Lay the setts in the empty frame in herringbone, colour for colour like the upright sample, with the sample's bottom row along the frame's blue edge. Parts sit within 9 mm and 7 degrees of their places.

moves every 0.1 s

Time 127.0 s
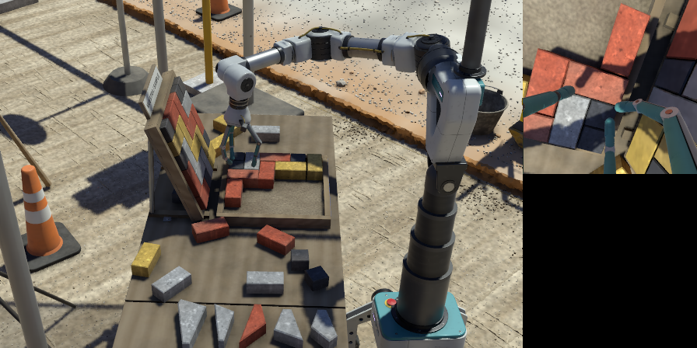C535 R484835752492600497404493525051t500435700i513508699m486508699e556761811

R499500569497515499500
R493499568497515499500
R487500567496515499500
R480500566496515499500
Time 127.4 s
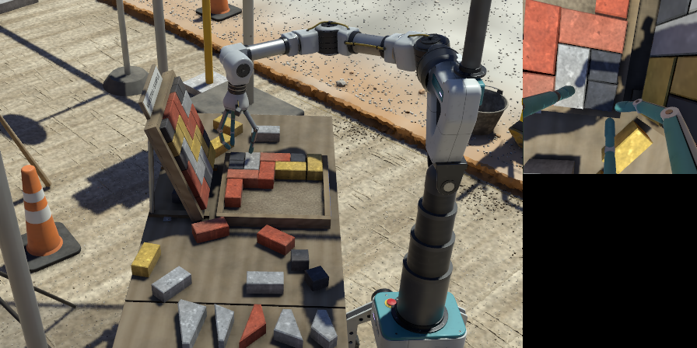C535 R481836775492600495409495542051t500435700i513508699m486508699e564761822

R475500564496515499500
R468500560497515499500
R464499555497515500500
R464499547498514500500
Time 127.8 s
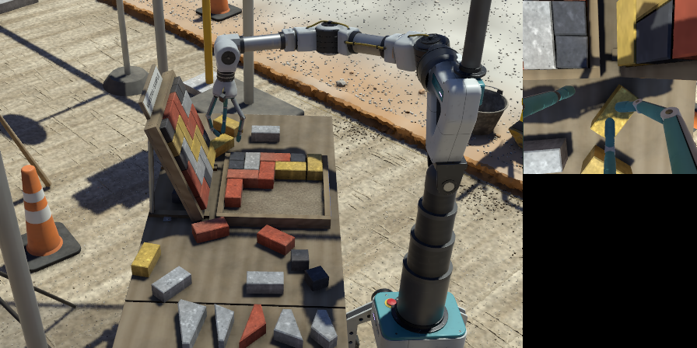C535 R470836794493599491418499557051t500435700i513508699m486508699e564761822

R468499538498512500500
R479498523
R490498511
hold
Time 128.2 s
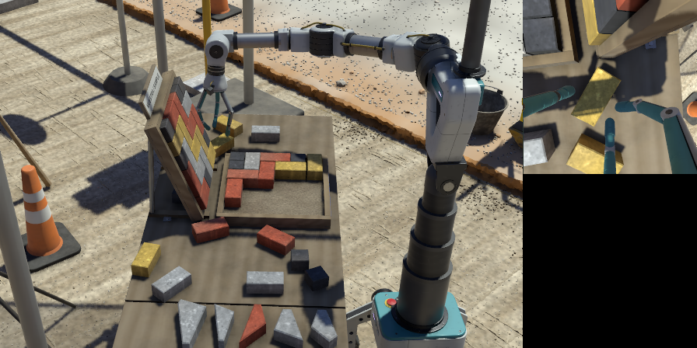C535 R463836802493599490423501563051t500435700i513508699m486508699e559760816

R501498500
hold
hold
R501510498
R501522498500501500500
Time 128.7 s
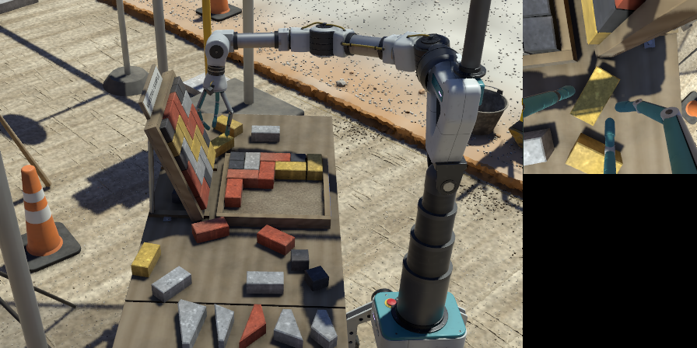C535 R463836803492599491422500563051t500435700i513508699m486508699e559760816

R501532498
R501533498
R501528498
R502521498
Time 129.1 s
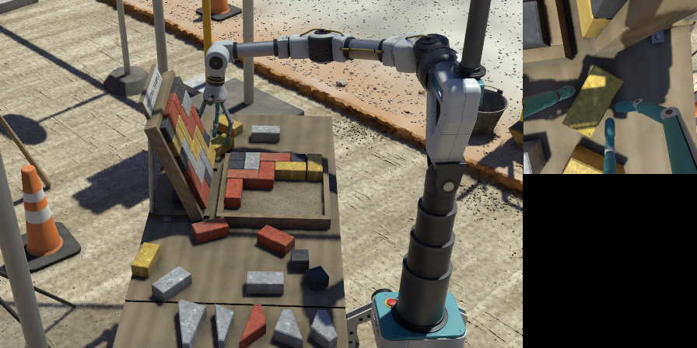C535 R463847802492599490423500564051t500435700i513508699m486508699e558765814

R502512499
R502505499
hold
hold
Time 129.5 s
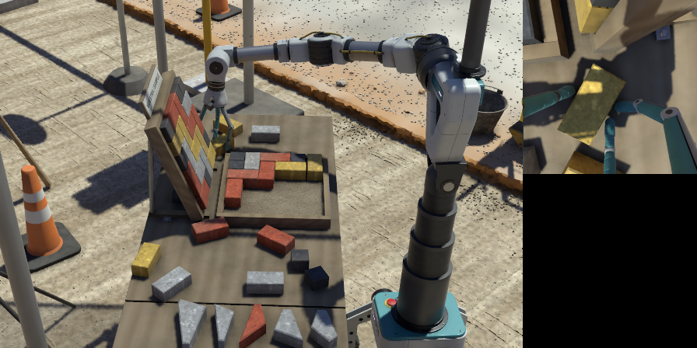C535 R463851802492599490423500564051t500435700i513508699m486508699e558766813

hold
Rt500521500i487492497m513493497
hold
Rt500521499
Rt500521498i491493496m509493497
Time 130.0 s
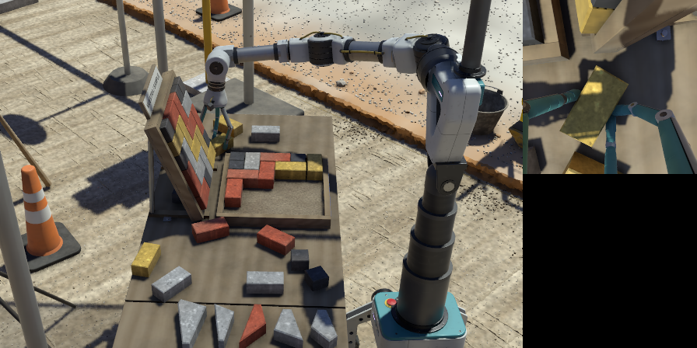C535 R463851802492599490423500564032t500447700i505505698m495505698e558766813

Ri487489493m512489495
Ri487485492m512486494
Ri488483492m512483492
Ri489482492m511481492
Ri489481492m511480492
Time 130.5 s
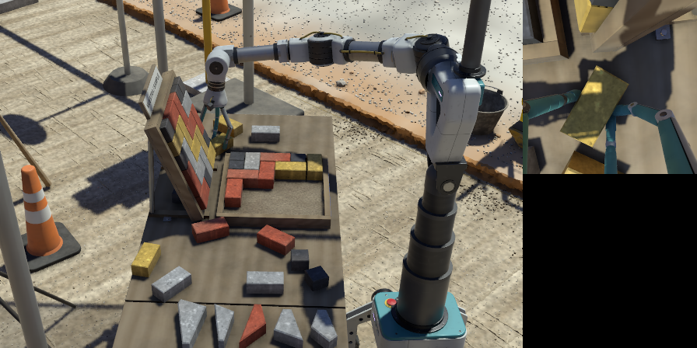C535 R463851802492599491423500564031t500447700i505504698m496504698e558766813

hold
hold
hold
hold
R502489504
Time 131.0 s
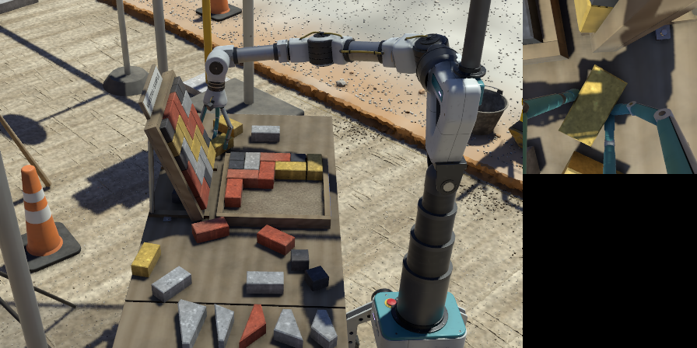C535 R463851802492599490423500564031t500445700i505502698m496502698e558766813

R502479510
R502465521
R504455525501501500500
R512449511501504500500
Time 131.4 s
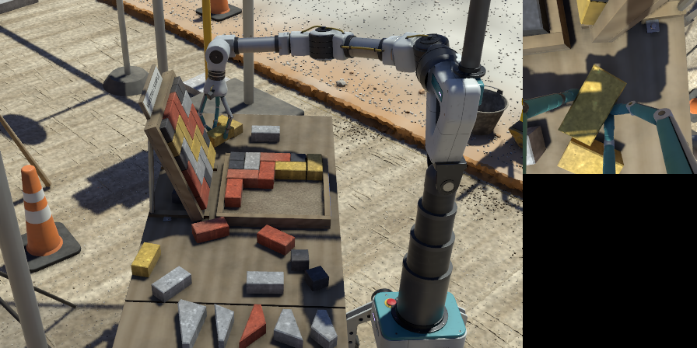C535 R463841809492599491423500564031t500444700i505501698m496501698e559763816

R521450491502508500500
R531460467503512500500
R537473454504516499500
R541485445505518499500
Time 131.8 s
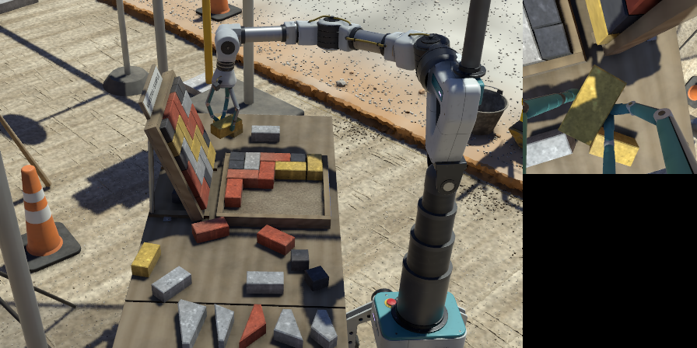C535 R472830800491599496433497574031t500444700i505501698m496501698e565757825

R541491442505519499500
R540493441505520500500
R539494440504520501500
R537495439504520501500
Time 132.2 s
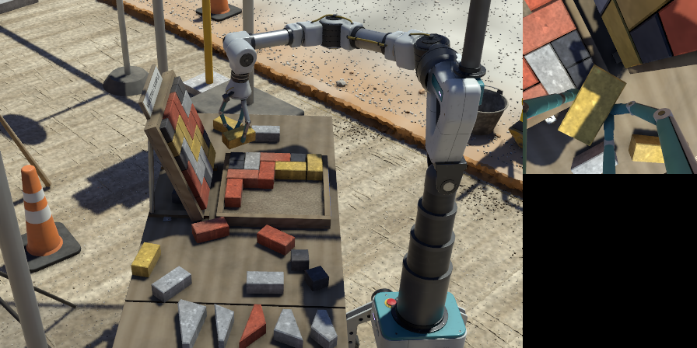C535 R484828782490599505451491586031t500444700i505501698m496501698e567757827

R536495438504519501500
R533495437504519502500
R532495435504520502500
R530496435504520503500
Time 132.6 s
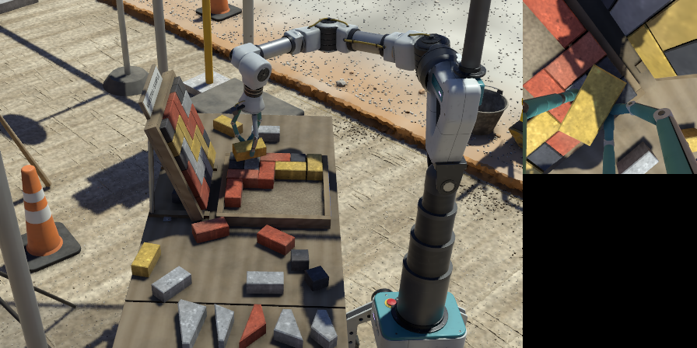C535 R495828762489599512471485594031t500444700i505501698m496501698e562757821

R528496434504520502500
R525497434504519503500
R523497435503519503500
R519498441503517504500
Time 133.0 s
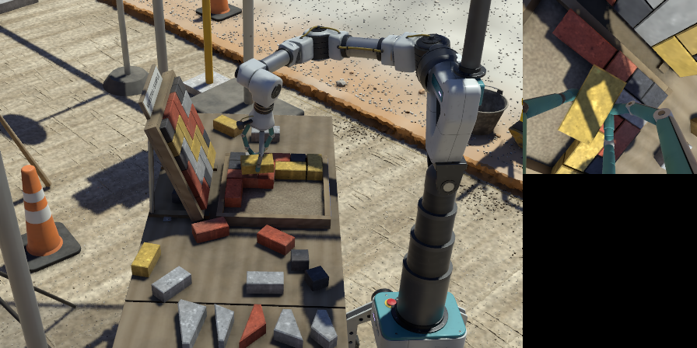C535 R503828742489598519492480598031t500443700i505501698m496501698e553759808

R515498451503514503500
R510498468502509502500
hold
hold
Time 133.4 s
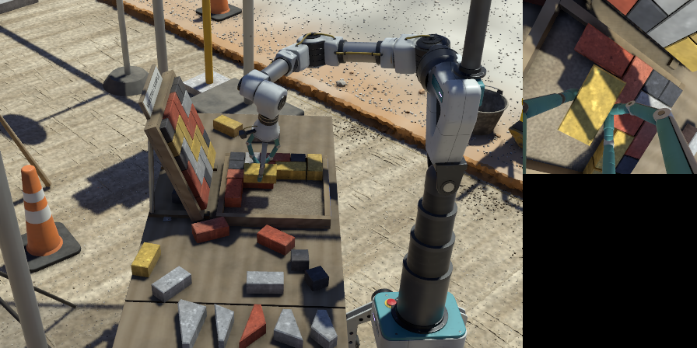C535 R505828732489597523503477597031t500443700i505500698m496500698e548760797

R502497499
hold
hold
R500510498
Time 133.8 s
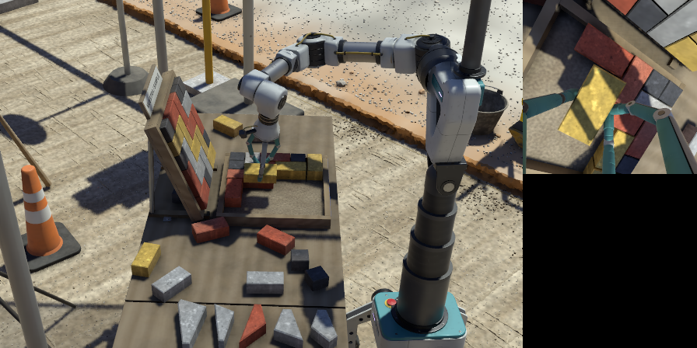C535 R505828732489597523503478597031t500443700i505500698m496500698e548760797

R499522498499500501500
R498531498
R498531499
R497526499
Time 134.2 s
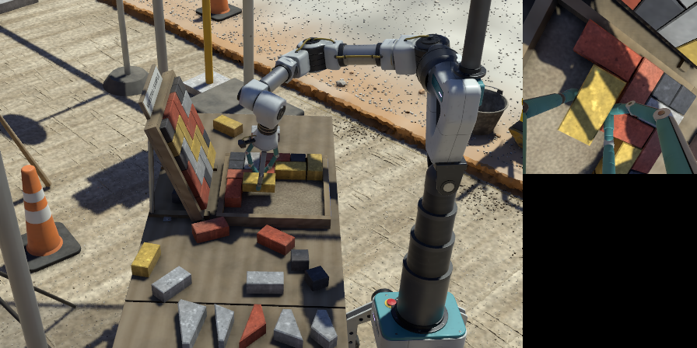C535 R505836731488597522503478598031t500443700i505500698m496500698e549764797

R497521499
R498514499
R500510499
hold
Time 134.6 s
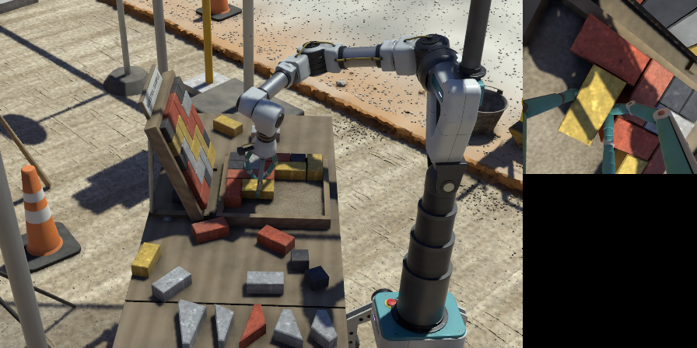C535 R504843732488597522503478598031t500443700i505500698m496500698e549767796

hold
hold
R501498499
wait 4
R500497500
hold
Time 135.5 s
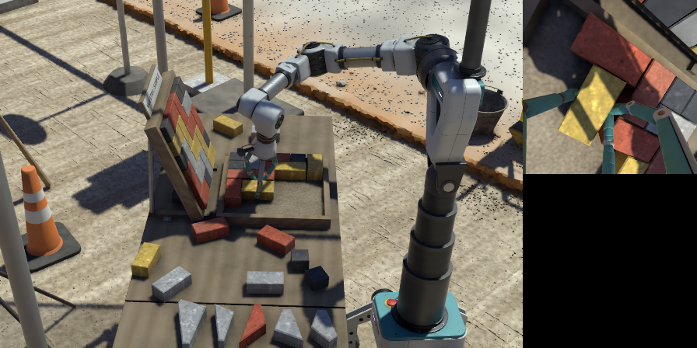C535 R503844732488597522503478598031t500443700i505500698m496500698e549767796

hold
R501497499
hold
hold
Rt500484500i509505500m491505500
